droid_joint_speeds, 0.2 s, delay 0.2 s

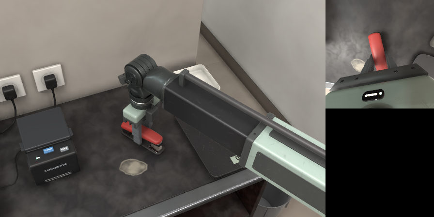R joints 64 204 0 -90 -4, 365 -651 830, 0 0 -100, -87 -50 0, 35. Torso joints 586. Camera 633 20 1737, -30 -61 -74, -91 41 3

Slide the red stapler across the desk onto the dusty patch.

[-0.18, -0.062, 0.00, 0.00, 0.18, 1.00, 0.000]
